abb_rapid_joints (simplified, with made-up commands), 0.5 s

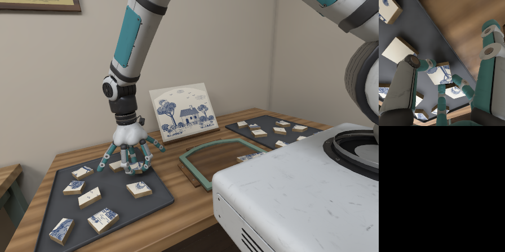R joints -31 37 102 0 41 -151, 527 279 41, 0 0 -100, -100 -4 0, 48, tips 0 -33 146, 105 -34 135, 19 25 146, -19 25 146, -106 -34 135. Torso joints 692. Base. Camera -8 317 341, 86 -38 -34, -43 -90 -9
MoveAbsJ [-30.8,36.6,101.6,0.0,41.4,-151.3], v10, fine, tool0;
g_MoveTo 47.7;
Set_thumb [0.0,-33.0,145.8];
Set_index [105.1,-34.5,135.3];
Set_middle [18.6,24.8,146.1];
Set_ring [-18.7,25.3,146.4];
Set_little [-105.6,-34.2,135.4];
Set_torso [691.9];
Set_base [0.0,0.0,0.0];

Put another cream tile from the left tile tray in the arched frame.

MoveAbsJ [-27.8,29.8,107.1,-0.1,42.8,-137.8], v150, fine, tool0;
g_MoveTo 32.7;
Set_thumb [0.0,-27.8,143.8];
Set_index [93.1,-30.7,143.1];
Set_middle [15.7,21.6,144.7];
Set_ring [-15.4,21.3,144.7];
Set_little [-96.0,-31.4,142.2];
Set_base [-0.1,-0.2,0.0];
